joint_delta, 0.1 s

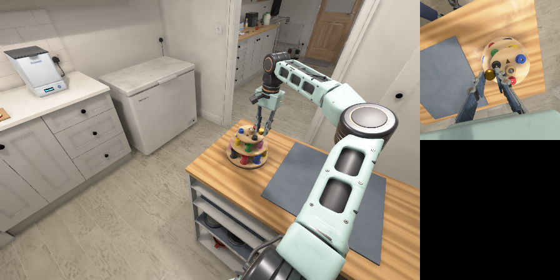R joints -119 -69 -95 69 -68 94 -115, 572 -264 1089, -1 0 -100, 84 54 -1, 28. Torso joints 436. Base. Camera 2 114 1581, 74 -18 -65, -24 -97 0

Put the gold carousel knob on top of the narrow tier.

R411500478381494522386492 B500500500
